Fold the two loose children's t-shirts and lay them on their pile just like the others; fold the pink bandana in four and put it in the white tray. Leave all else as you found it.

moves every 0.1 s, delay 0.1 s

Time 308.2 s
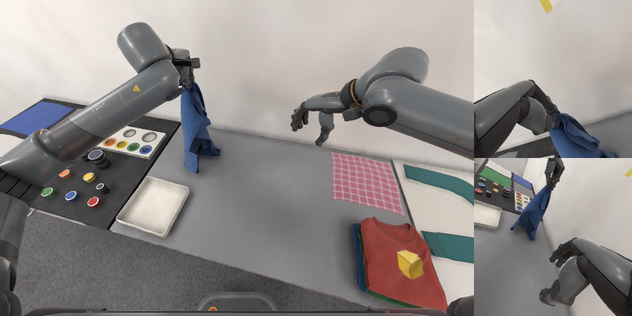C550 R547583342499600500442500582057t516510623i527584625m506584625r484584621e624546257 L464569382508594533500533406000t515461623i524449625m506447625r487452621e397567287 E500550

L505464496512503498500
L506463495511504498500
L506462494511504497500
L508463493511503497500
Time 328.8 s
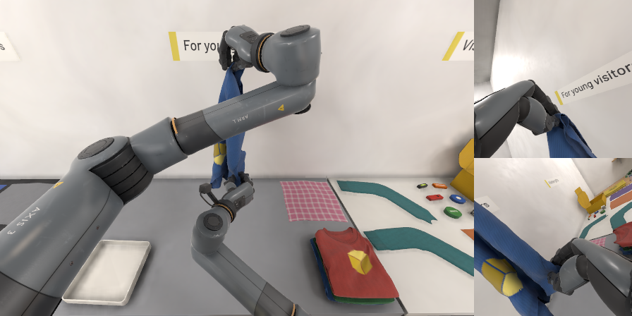C535 R499599363477521595597500524000t517544620i525558623m506558622r486558621e547621258 L498519380467563570549575456000t514461623i524449625m506447625r487452621e450546305 E500535

Rt504522489i499484494m500493498r500498500
Ri499483494r500498500
Rm500493497r500498500
Rt504524488i499482493m500492497r500498500
Rr500498500
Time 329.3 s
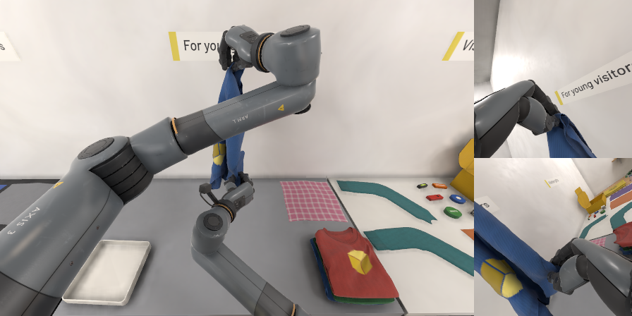C535 R499599363477521595597500524000t517544620i524557624m506557623r487555621e547621258 L498519380467563570549575456000t514461623i524449625m506447625r487452621e450546305 E500535

Ri499482492m500492497r500498500
Rt504525487i498481492m500491497
hold
Rm500491496r500499500
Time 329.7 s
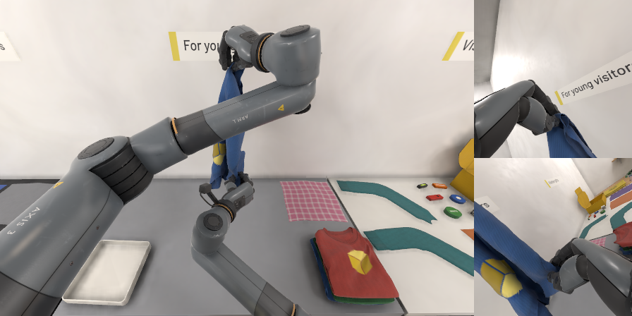C535 R499599363477521595597500524000t517544621i524557624m506556624r487553621e547621258 L498518380467563570549575456000t514461623i524449625m506447625r487452621e450546306 E500535

Rt505526486m500491496
Ri498481491r500499500
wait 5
R501499500499499498500 L496500499
R503498499498497496500 L492500498499501501500
R506497498498496495500 L487501497498503501500
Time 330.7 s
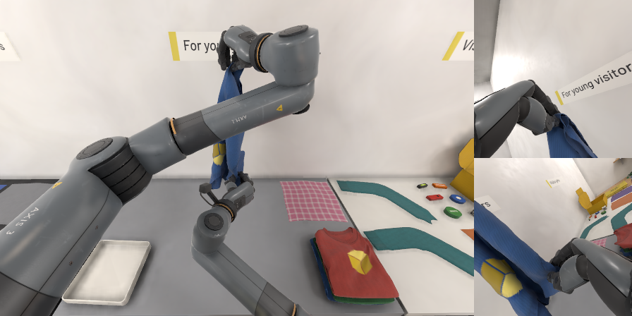C535 R499599363476522595597498525000t517544621i524557624m506556624r487552621e547621258 L497519380467563570549575456000t514461623i524449625m506447625r487452621e449546306 E500535

R508495497498495493500 L484501496497504500500
R510493497497494490500e523499504 L480501495497505500500
R511492497497493489500e531495510 L477502495497505501500
R512491497497492488500e533493512 L476504496496505501500
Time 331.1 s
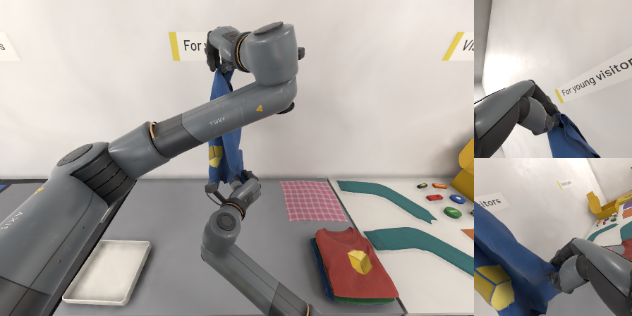C535 R503596361472529591594488533000t517544621i524557624m506556624r487552621e554622258 L490519378472566570545573449000t514461623i524449625m506447625r487452621e441549306 E500535

R512490497496493488500e527494507 L477505496496506501500
R511489497496493488500e521496504 L477505495496506501500
R510488497496492488500 L477505494496505501500
R510487498497492488500 L478505494497505501500
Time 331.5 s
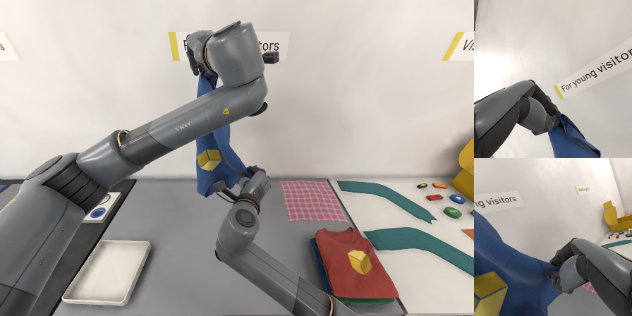C535 R508592360468540586585473545000t517544621i524557624m506556624r487552621e566619261 L480522376477570568539571441000t514461623i524449625m506447625r487452621e429553304 E500535

R510486499497492488500 L480506495497506501500
R510486499496493488500 L481507496496506501500e476507491
R509486499496493488500 L481507495496506501500
R509485500497492488500 L481506495496506501500
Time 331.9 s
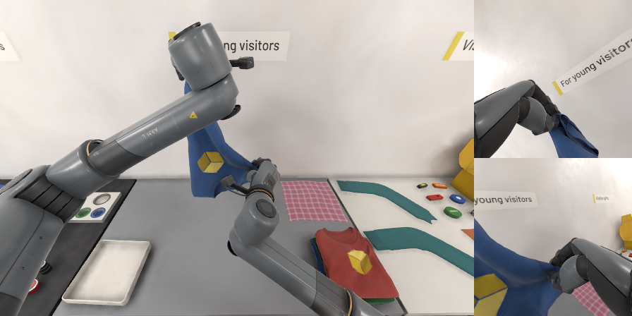C535 R512587359466550579574462556000t517544621i524557624m506556624r487552621e573617263 L471525374482573566533568434000t514461623i524449625m506447625r487452621e418557300 E500535

R508485500497492488500 L482507495496505501500
R508484500496492488500e516487511 L484508495496505501500
R508483501496493488500e515485513 L485508495496506501500
R507483501496493488500e513485512 L485509495496506501500
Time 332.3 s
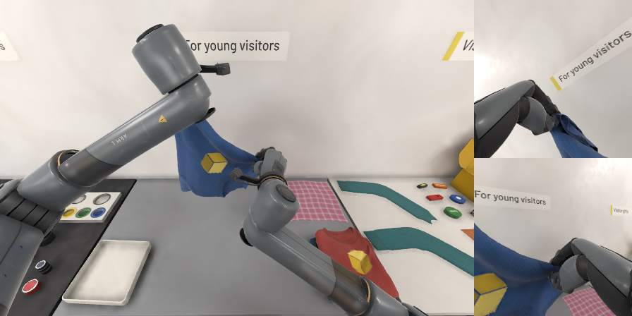C535 R515580359467561572558453566000t517544621i524557624m506556624r487552621e580612266 L464528372486576563526564428000t514461623i524449625m506447625r487452621e410561296 E500535

R506481501496492488500e512485512 L485510495496506500500
R506480501496492488500e512483514 L485511495496506500500
R507479501496492488500 L486512495496506501500
R506478501496492489500 L486513496496506501500
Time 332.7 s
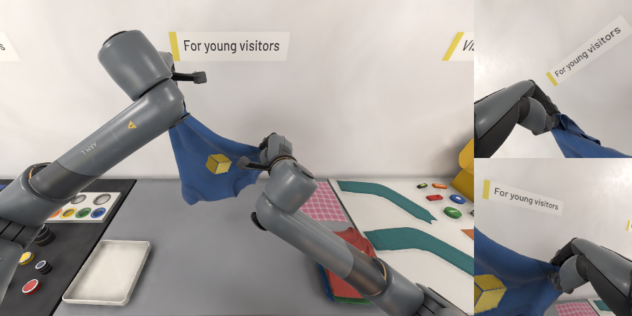C535 R518573359471571565541448575000t517544621i524557624m506556624r487552621e586605272 L457533370491580559518560422000t514461623i524449625m506447625r487452621e403565291 E500535

R506477501497493489500 L487513496496505501500
R505475500497493488500 L488514495497505501500
R505474500496492488500 L488514495497506501500
R504474501496492488500e507474517 L488515495496506501500e485506483
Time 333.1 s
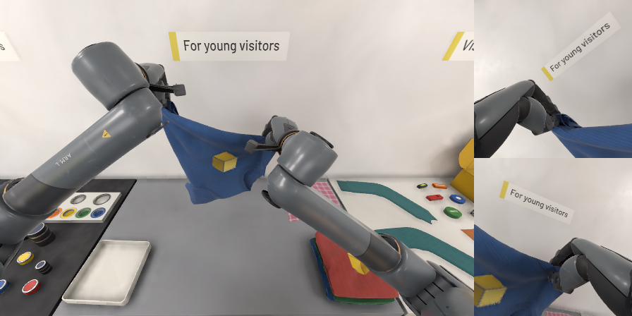C535 R520562359477578558522446581000t517544621i524557624m506556624r487552621e589597279 L452540368495583556510556418000t514461623i524449625m506447625r487452621e396569284 E500535

R504474501497492488500 L489515495496506501500
R503476500497493490500 L492514496496505501500
R503480500497495492500 L494512497497504501500
R502485500498496493500 L496509498498503500500
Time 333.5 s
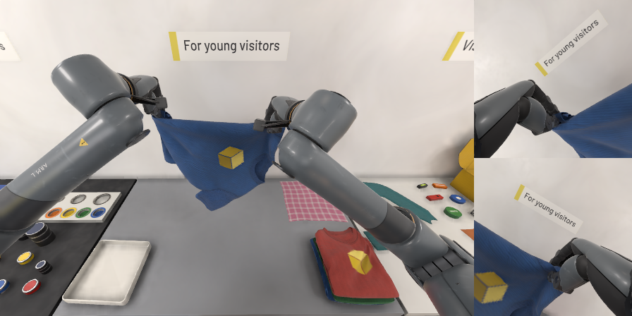C535 R522552359485584551504449586000t517544621i524557624m506556624r487552621e591586286 L448546366498586551503551414000t514461623i524449625m506447625r487452621e391572278 E500535

R501490500499497495500 L496506498499502500500
R501494500 L498503499
hold
hold
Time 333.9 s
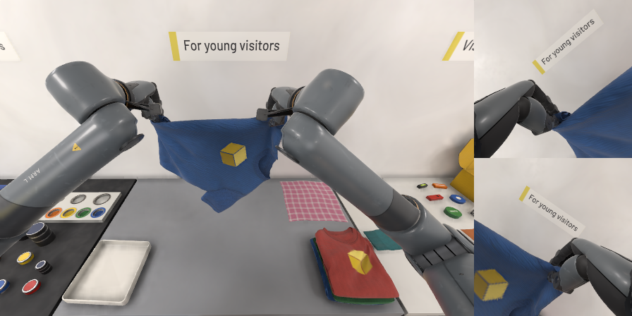C535 R523548359488586550498450586000t517544621i524557624m506556624r487552621e590581288 L447548365500586550500550414000t514461623i524449625m506447625r487452621e389574275 E500535

hold
hold
hold
hold
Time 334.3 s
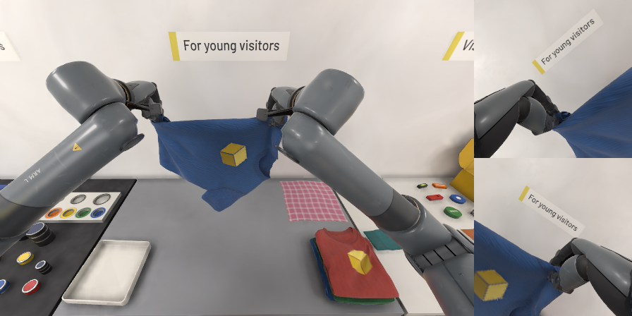C535 R523548359488586550499450586000t517544621i524557624m506556624r487552621e590581288 L447548365500586550501550414000t514461623i524449625m506447625r487452621e389574275 E500535

hold
hold
hold
hold
hold
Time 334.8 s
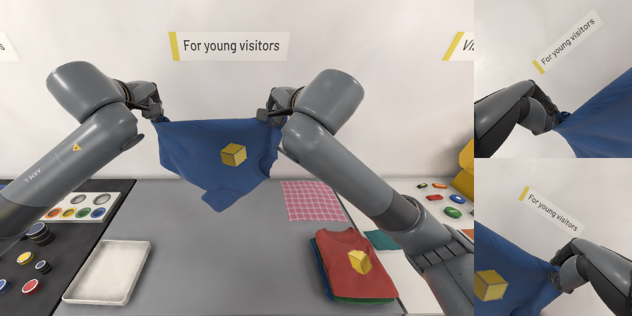C535 R523548359488586550499450586000t517544621i524557624m506556624r487552621e590581288 L447548365500586550501550414000t514461623i524449625m506447625r487452621e389574275 E500535

hold
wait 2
R497492501502500499500 L504508500500502501500
R493484502504500499500 L509517500500503502500
R488475503507500499500 L514526500500504502500
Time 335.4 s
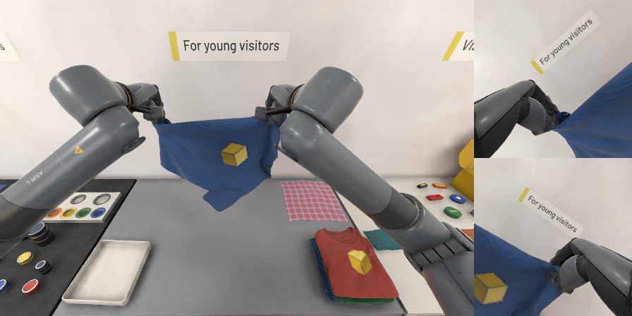C535 R522546360489585551498448585000t517544621i524557624m506556624r487552621e590581289 L448551365500587550499550413000t514461623i524449625m506447625r487452621e389574275 E500535

R485470504509501498500 L517531500500505503500
R485469504510501498500 L517532500500506503500
R487471503510501498500 L515530500500506503500
R490476502509501498500e495486507 L512525500500506503500
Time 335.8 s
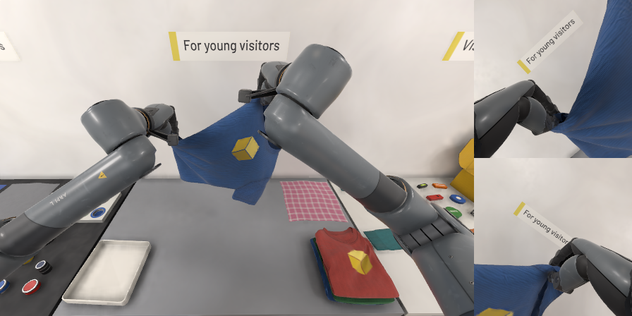C535 R517535361491579561498439579000t517544621i524557624m506556624r487552621e585574294 L454562365500587550491550414000t514461623i524449625m506447625r487452621e390580273 E500535

R492481501509501499500e498489504 L508520500499506503500t508465482
R494485501507500499500 L504515500500504501500t506473488i499516493m500508496r500498500
R496489500 L501511500501503500500t504488496i500503498m500503498r500495500
R496491500501500500500 L500508500t503505500i501491500m500494500r499491500
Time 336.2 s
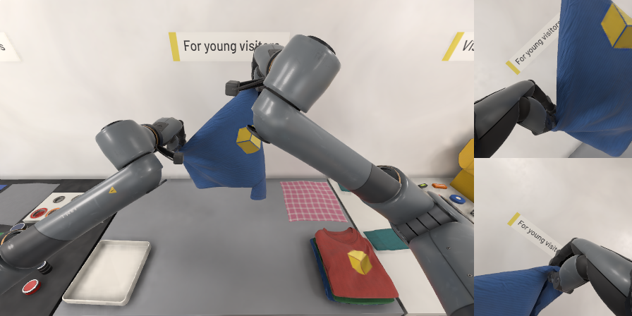C535 R513526363494571570497429571000t517544621i524557624m506556624r487552621e583569297 L458572365501587550482549415000t514461623i524449625m506446625r487451621e390584270 E500535

R497491500 L499507499501502499500t503501501i500496500m500499500r499494500
R498492501 L500506499t503507501i501492499m500494500r499492500
R498493500 L500505500501502499500t502505501i500496499m500498500r500496500
R498494500 L500505500t501511500i501493500m500492500r499492500
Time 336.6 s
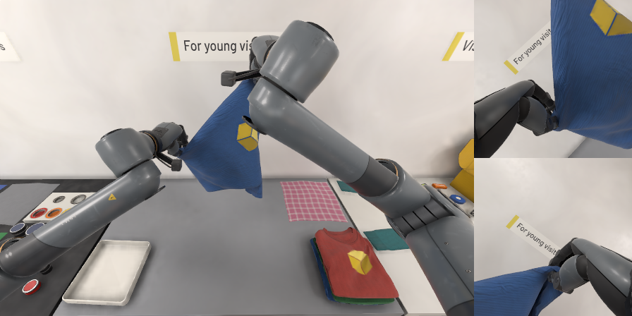C535 R512522363494570571497429570000t517544621i524557624m506556624r487552621e581567298 L458575365503586551481551416006t517464624i525441625m506442625r486442621e389585267 E500535

R498495500 L499505500501501499500t500505500i500499500m500499500r500498500
R498495500 L500505500501502499500t499506499i500495500m500494499r499494500
R499495500 L500505499501502499500t499500500i500498500m500498500r500497500
R500496500 L499505499501502498500t499505500i501493500m500492500r499492500
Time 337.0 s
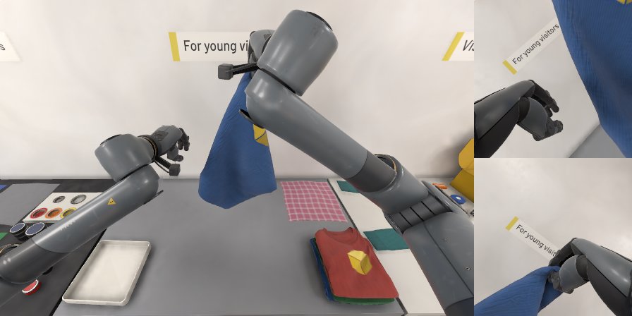C535 R511520363494570571497429570000t517544621i524557624m506556624r487552621e580565299 L458577365506585552479552417019t518472624i525436625m506437624r486437621e389587265 E500535

R500497499 L497506498501502496500t499502500i500497500m500497500r500497500
R500497499 L487507494502504492500t500507500i501493500m500493500r499493500e489505475
R499497500 L476507489504505487500t500502500i500499500m500499500r500499500e484505459
R498497499 L466507483505505485500t500506500i501494500m500494500r499494500e483505447
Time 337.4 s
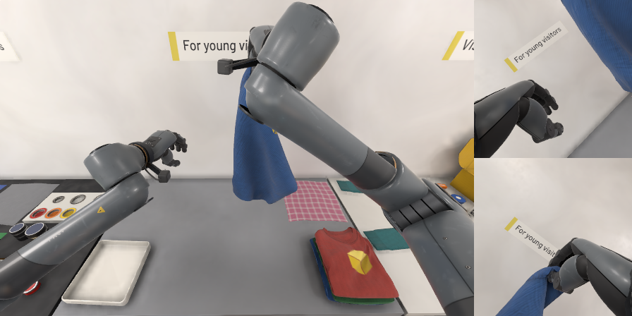C535 R511518363494571571498429571000t517544621i524557624m506556624r487552621e579564299 L454580363516583554480556420029t517476624i526430625m506430625r485430621e386589259 E500535

R498497498 L462508480504505485500t500502500i500498500m500498500r500498500e486502444
R500498499 L469509481503505486500t500507500i501493500m500493500r499493500
R502498500 L481509486503503486500
L492511490501497486500
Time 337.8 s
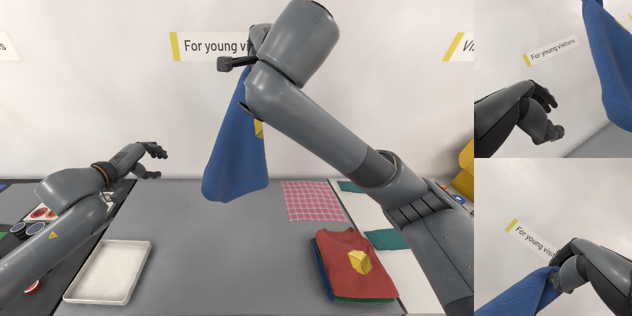C535 R511518363494570571497429570000t517544621i524557624m506556624r487552621e579564300 L441583356538573557488564424039t517481624i526425625m506425625r485425621e380590237 E500535

L497511491498492486500t500501500i500499500m500499500r500499500
L500510491497491487500t500501500i500499500m500499500r500499500
L500509491497491487500t500501500
L500510492497491487500
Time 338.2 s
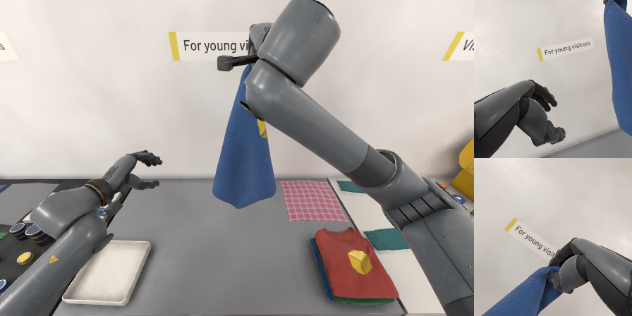C535 R511517363494571571497429571000t517544621i524557624m506556624r487552621e579563300 L440587352546566560510563423045t517484624i526422625m506422625r485422621e388602227 E500535

L501510492497491487500t500501500i500499500m500499500r500499500
L502511492497491487500
L502511493497490487500
L502511493497491487500
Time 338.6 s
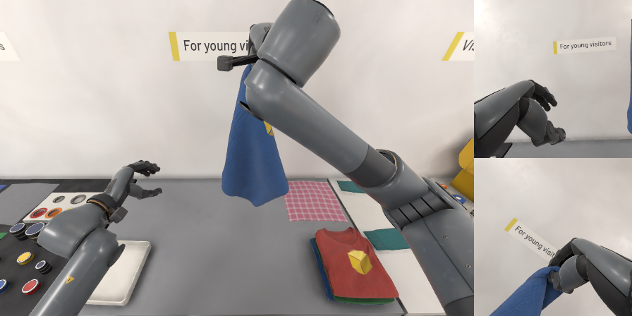C535 R511517363494570571497429570000t517544621i524557624m506556624r487552621e579563300 L440591348550559564533555423047t517485624i526422625m506421625r485421621e403615221 E500535

L503511493497491487500t500501500
L504512493497491487500
L505512494497491487500
L505512494497491487500e534507490
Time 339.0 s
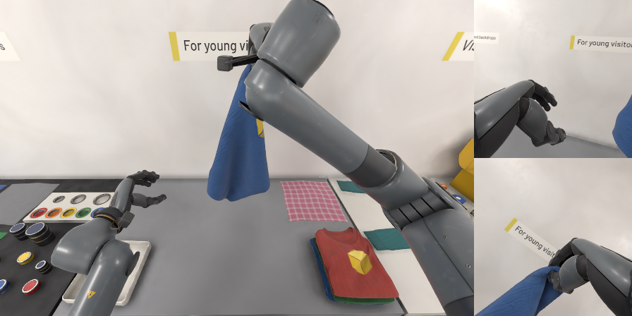C535 R511517363494570571497429570000t517544621i524557624m506556624r487552621e579563300 L442596346552551568553543427047t517485624i526422625m506421625r485421621e420623216 E500535

L506512495497491487500i500499500m500499500r500499500e527504490
L507512495497491487500e527503491
L508512496497491487500e528502492
L510513496497491487500e528500492
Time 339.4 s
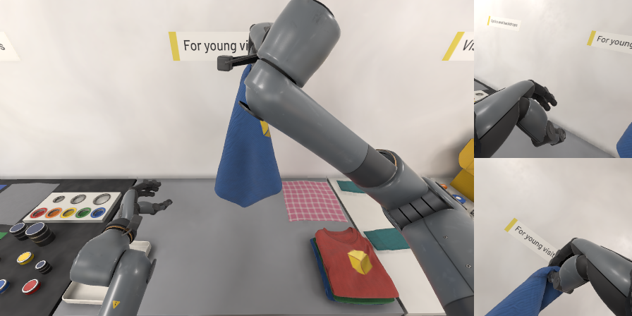C535 R511517363494570571497429570000t517544621i524557624m506556624r487552621e579563300 L445601344552544573570527434048t517486624i526421625m506420625r484420621e434625212 E500535

L512513497497491487500t500501500e528499493
L512513497497491487500e528498494
L512513498497491487500e526497495
L511511499498493489500e520497497
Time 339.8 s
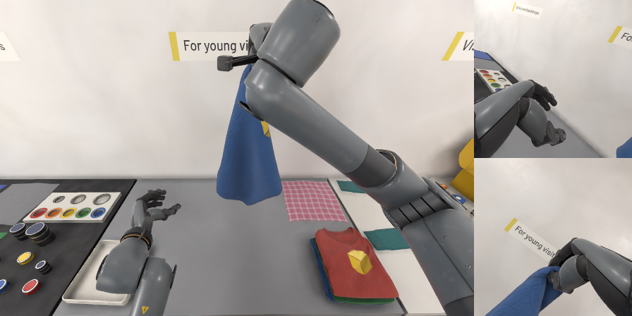C535 R511517363494570571498429570000t517544621i524557624m506556624r487552621e579563300 L449606342549537579583509444049t517486624i526421625m506420625r484420621e447625208 E500535

L509508499498495493500e514498498
L505503500499498496500
L502501500
L499500500500500500500
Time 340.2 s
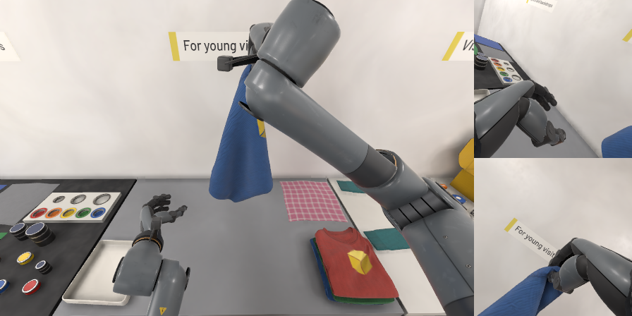C535 R511517363494570571498429570000t517544621i524557624m506556624r487552621e579563300 L453609342548534581586500449049t517486624i526421625m506420625r484420621e454624207 E500535

hold
L500500500
hold
hold
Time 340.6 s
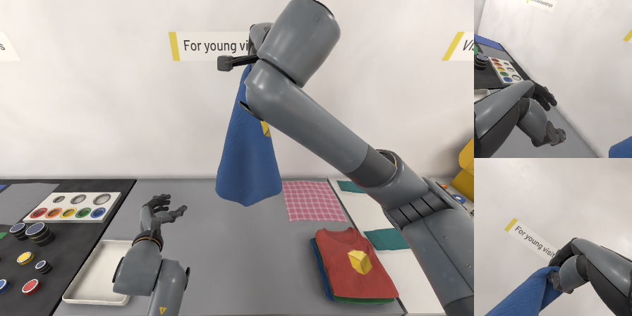C535 R511517363494570571497429570000t517544621i524557624m506556624r487552621e579563300 L452609342547535581586500450049t517486624i526421625m506420625r484420621e454624207 E500535

hold
hold
hold
hold
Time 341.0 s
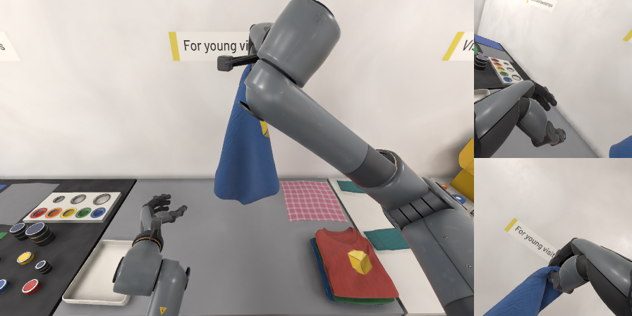C535 R511517363494570571497429570000t517544621i524557624m506556624r487552621e579563300 L452609342547535581586500450049t517486624i526421625m506420625r484420621e454624207 E500535

hold
hold
hold
hold
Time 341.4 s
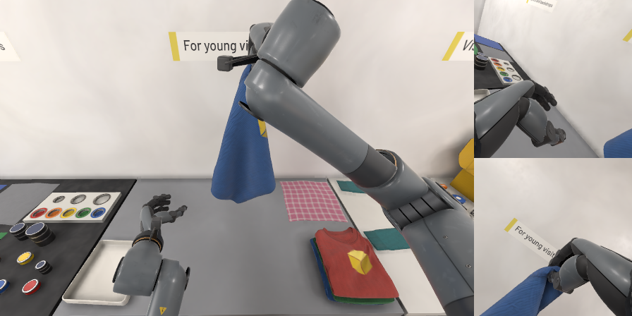C535 R511517363494570571497429570000t517544621i524557624m506556624r487552621e579563300 L452609342547535581586500450049t517486624i526421625m506420625r484420621e454624207 E500535

hold
hold
hold
hold
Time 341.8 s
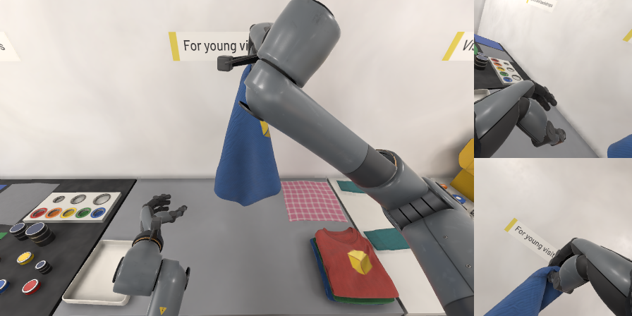C535 R511517363494570571497429570000t517544621i524557624m506556624r487552621e579563300 L452609342547535581586500450049t517486624i526421625m506420625r484420621e454624207 E500535

hold
hold
hold
hold
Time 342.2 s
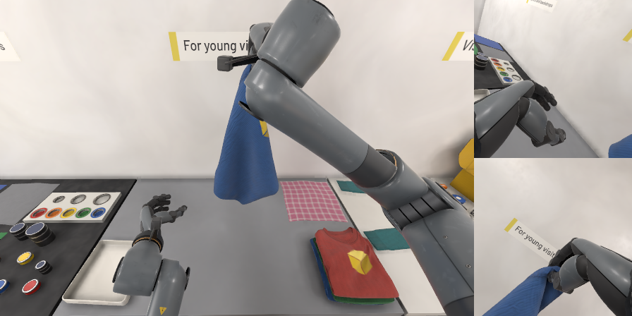C535 R511517363494570571497429570000t517544621i524557624m506556624r487552621e579563300 L452609342547535581586500450049t517486624i526421625m506420625r484420621e454624207 E500535

hold
hold
hold
hold
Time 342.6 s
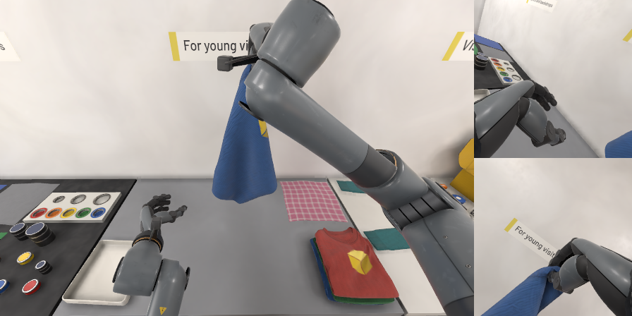C535 R511517363494570571497429570000t517544621i524557624m506556624r487552621e579563300 L452609342547535581586500450049t517486624i526421625m506420625r484420621e454624207 E500535

hold
hold
hold
hold
